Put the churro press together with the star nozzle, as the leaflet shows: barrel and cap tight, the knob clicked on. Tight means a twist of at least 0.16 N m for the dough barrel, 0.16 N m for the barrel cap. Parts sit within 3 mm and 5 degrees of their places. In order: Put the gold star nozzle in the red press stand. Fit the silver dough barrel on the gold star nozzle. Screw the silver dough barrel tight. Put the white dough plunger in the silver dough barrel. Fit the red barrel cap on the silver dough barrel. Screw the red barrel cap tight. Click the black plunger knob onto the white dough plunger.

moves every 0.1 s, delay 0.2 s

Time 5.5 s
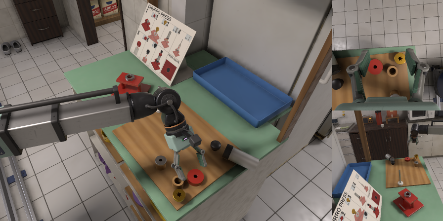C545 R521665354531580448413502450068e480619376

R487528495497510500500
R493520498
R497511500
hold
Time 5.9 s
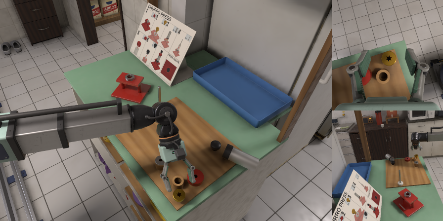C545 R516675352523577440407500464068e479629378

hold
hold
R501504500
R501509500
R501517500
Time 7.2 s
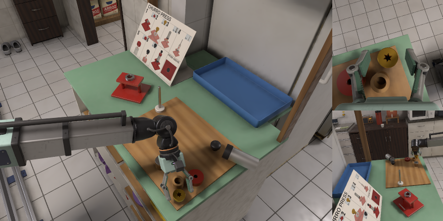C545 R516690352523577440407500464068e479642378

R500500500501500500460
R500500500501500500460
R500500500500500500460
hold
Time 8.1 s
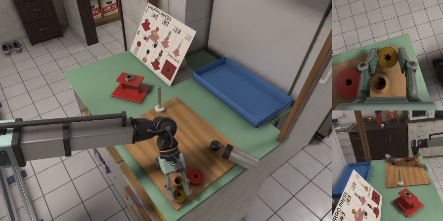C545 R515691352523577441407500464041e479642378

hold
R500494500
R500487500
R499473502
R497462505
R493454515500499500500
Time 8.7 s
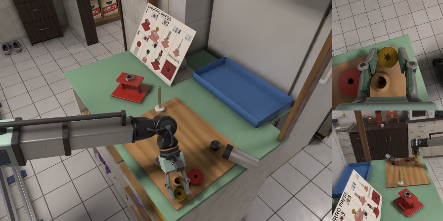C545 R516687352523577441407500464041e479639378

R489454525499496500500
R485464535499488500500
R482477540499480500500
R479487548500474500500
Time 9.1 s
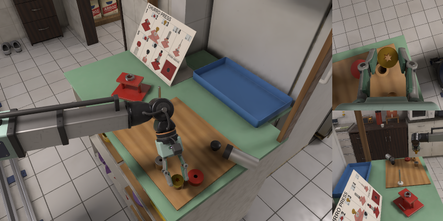C545 R512671359526577442409500459041e474626384

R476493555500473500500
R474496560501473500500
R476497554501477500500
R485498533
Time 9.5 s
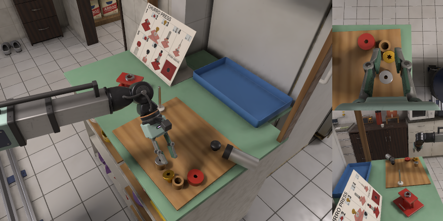C545 R504668378543577453426500433027e457623394

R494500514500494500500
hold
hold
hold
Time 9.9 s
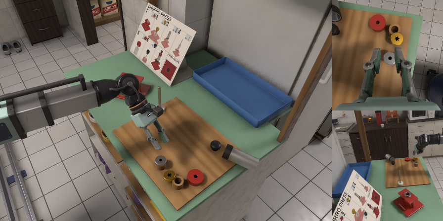C545 R500667386548577459435500424027e451622398

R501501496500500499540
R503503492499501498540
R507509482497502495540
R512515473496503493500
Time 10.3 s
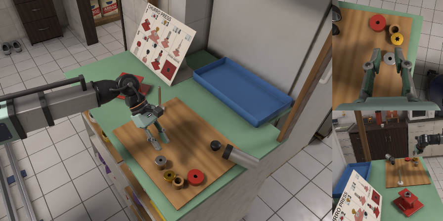C545 R500668385549577458435500424043e451623397

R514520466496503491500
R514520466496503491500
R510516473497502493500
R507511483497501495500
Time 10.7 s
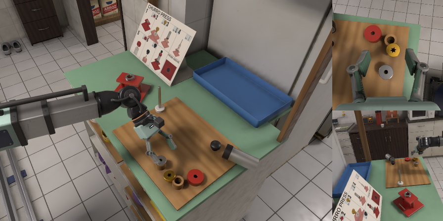C545 R505674375554570453432503426068e452631391

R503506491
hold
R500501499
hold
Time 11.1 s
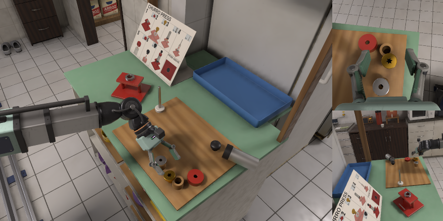C545 R507677370557566451432504427068e452635388

hold
R500504500
R500508500
R500517500
R500524500
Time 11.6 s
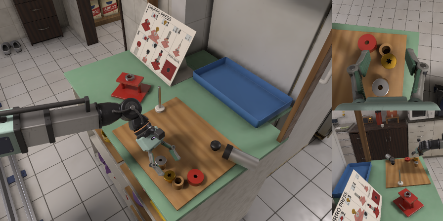C545 R507678370557566451432504427068e452637388

R501527501
R501525501
R500520500
R500514500
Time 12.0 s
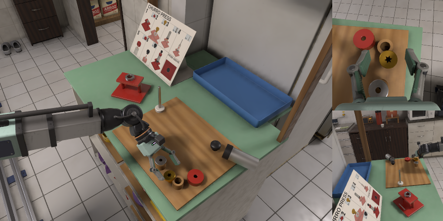C545 R507686370557566451432504427068e452642388

R500508500
hold
hold
R499500500501500500460
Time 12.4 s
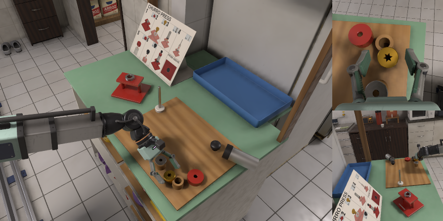C545 R507690370557566451432504427068e453647388

hold
hold
hold
hold
hold
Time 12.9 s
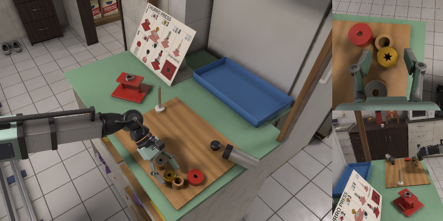C545 R507690370557566451432505427043e452647388

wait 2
R500494500
R498487501
R496474503
R493464507
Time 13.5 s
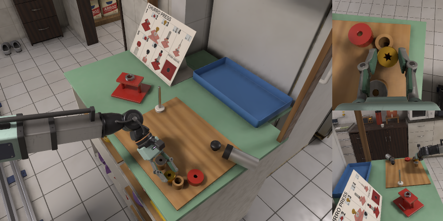C545 R507689370557566451432505427041e452645388

R489461516499496500500
R485465528499490501500
R480473541499484502500
R477479552499480502500
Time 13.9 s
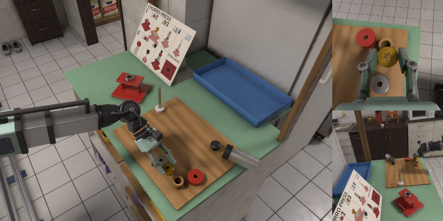C545 R504678374558566453434504425041e448635391

R475482558499478502500
R474484561500477503500
R474485562500477503500
R474486562500477503500
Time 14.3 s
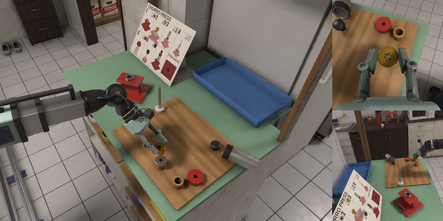C545 R496670392566567466453501412041e436628399

R474487562500477503500
R473488563500476503500
R473490563500476503500
R473492563499476503500
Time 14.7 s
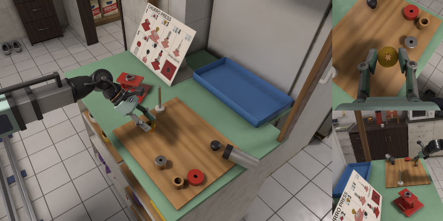C545 R488666411570570483476500403041e428624406

R473493563499477503500
R473494564500477503500
R472497564500477503500
R472499563500476503500
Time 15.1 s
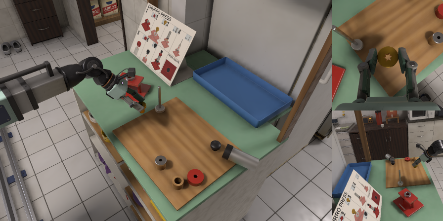C545 R477662436569573504508498400041e419620418

R472500563500476503500
R473500563500477504500
R474500561500477504500
R476501556500478503500
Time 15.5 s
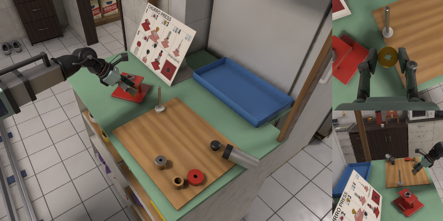C545 R466662458562575522536498407041e414618428

R482502549500482502500
R488503543500488502500
R495504533500494501500
R499504523
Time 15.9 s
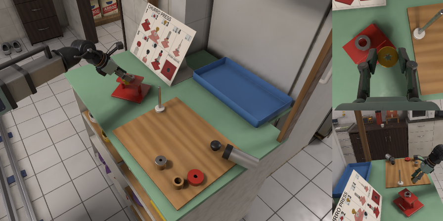C545 R458662477553577536557499418041e414618438

R500502512
hold
hold
hold
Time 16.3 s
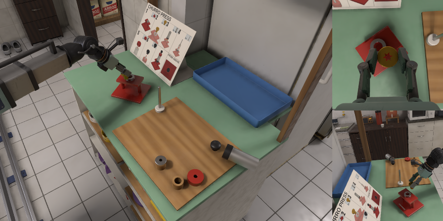C545 R458663485551578538560500420041e414619443

R502501504
R503503510
R505506519
R506508524
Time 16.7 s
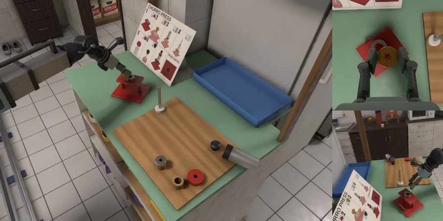C545 R458664486551577538560500420041e414619444

R506509522
R504510516
R502511508
R500512503
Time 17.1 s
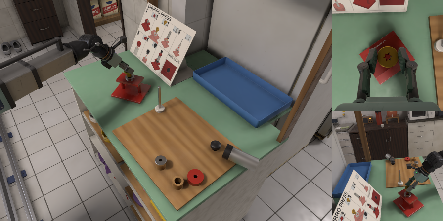C545 R460666494551578538560500420041e417621451

R500514500
R500515500
R500514499
R500512500
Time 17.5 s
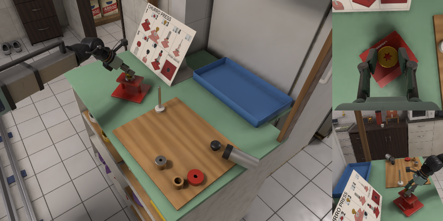C545 R460672495551577538560500420041e417626453

hold
R500503500
hold
hold
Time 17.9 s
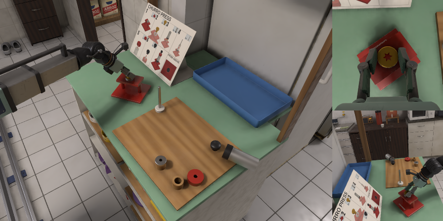C545 R460675495551577538560500420041e417629453

R500501500500500500521
hold
hold
R500501500
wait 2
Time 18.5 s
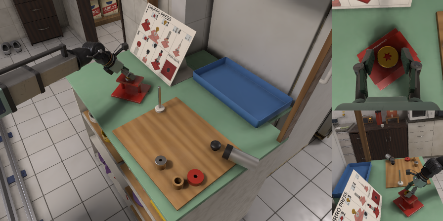C545 R460675495551577538560500420063e417629453

R500497500
R500492500
R503484497500500501519
R507476493500501502500
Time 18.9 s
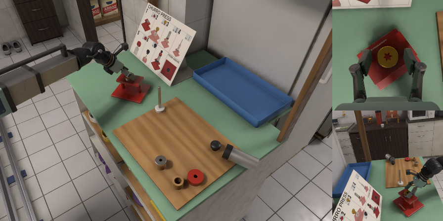C545 R460674495551577538560500420063e417628453

R517473484500504504500
R529477474499508506500
R540480465499511508500
R545483459499512509500
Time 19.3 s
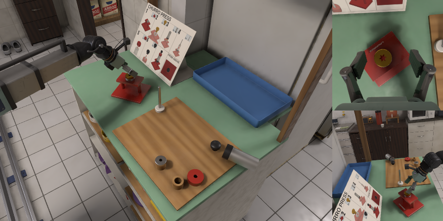C545 R465666490549580536556502417082e422620450

R547482457500512509500
R547482456500512509500
R548482456499513509500
R548483456499513510500
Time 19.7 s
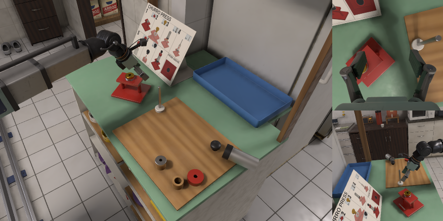C545 R482660475544585528543507410082e439612441

R548485456499513510500
R548486456499513510500
R548489456499513509500
R549492455499513509500
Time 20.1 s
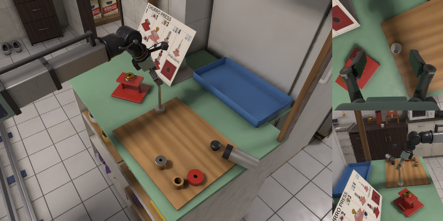C545 R497654462538590522530511405082e453606434

R549495455499513510500
R549499455499513510500
R549502455499513510500
R549505455499513510500
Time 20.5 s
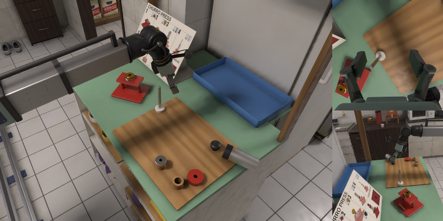C545 R516652444529595515510512401082e478600422

R549508455499514510500
R549511455499514510500
R548514456499513510500
R548516456499513510500
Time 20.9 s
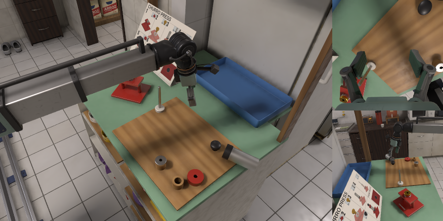C545 R531654430520597510495512401082e495600414

R547518457499513509500
R547520457499513509500
R546521457499512509500
R547522457499512510500
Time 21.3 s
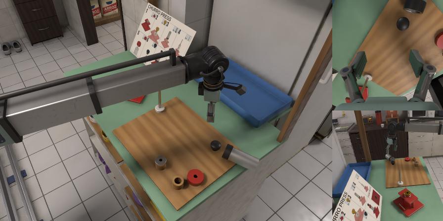C545 R548659415510599507478509403082e517604403

R546521458499512510500
R545521459499512509500
R541521463499511508500
R534520469499510507500
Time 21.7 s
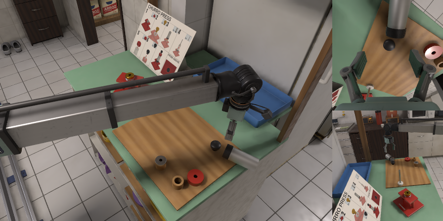C545 R567668398498600505461504408082e544612388

R524518478499507505500
R514517487500504503500
R506513494
hold
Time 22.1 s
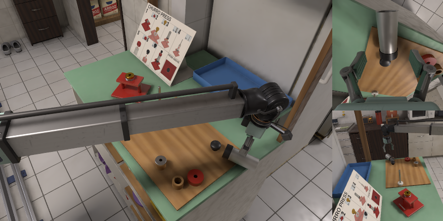C545 R577675389491599505452500412082e557618381

hold
R500500500
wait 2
R500506500
R501513501500499500500
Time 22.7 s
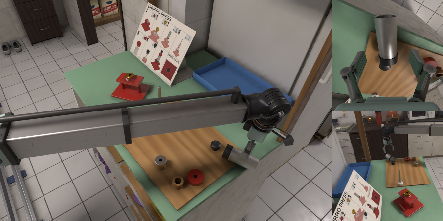C545 R577677388491599506452500412082e558620380

R501524501
R501533501500498500500
R501537501
R501536500
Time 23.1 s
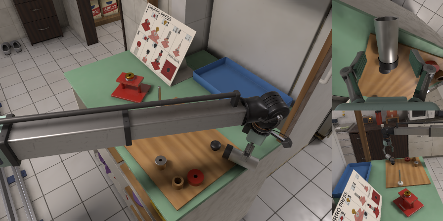C545 R577684389491599505453500412082e558626380

R500529500
R500521500
R500511500
hold
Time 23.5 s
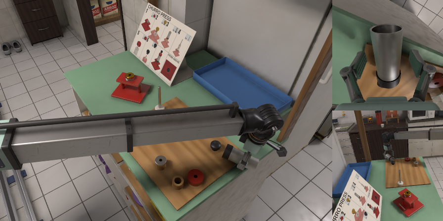C545 R578695389491599505453500412082e559636381

hold
R500500500500500500460
R500500500500500500460
R500500500500500500460
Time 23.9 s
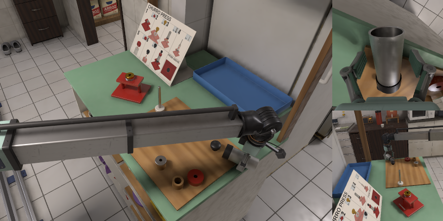C545 R578696389491599505453500412082e558637381

R500500500500500500460
hold
hold
hold
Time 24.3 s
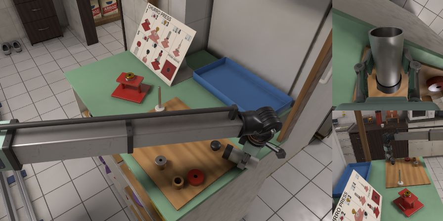C545 R578696389491599505453501412050e558637381

hold
R500495500
R500488500
R498474501
R495462502
R487453506
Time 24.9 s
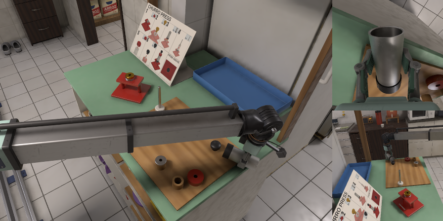C545 R577692389491599505453500412050e558634381

R477452510499500499500
R472461513493502495500
R470474513487503489500
R465485516483504485500
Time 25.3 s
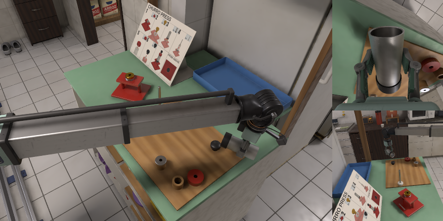C545 R571677392493600503453499412050e551619384

R457490519483503482500
R449491523483502480500
R444491525484500479500
R442492526486499479500
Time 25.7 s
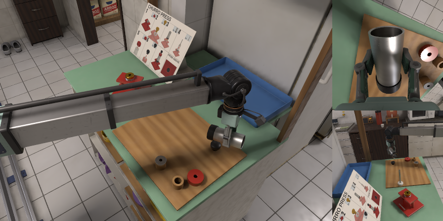C545 R557672398513598483448492415050e526616400

R442492527487498479500
R443491528488496479500
R443491529489494478500
R444491531490493477500
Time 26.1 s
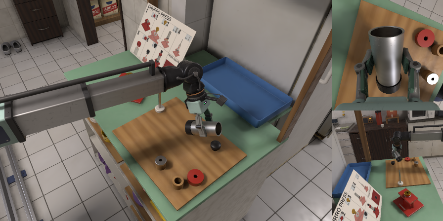C545 R537669407538587468448491415050e492619414

R445491533492491477500
R447491536493489477500
R449490538494487477500
R450490540495486478500
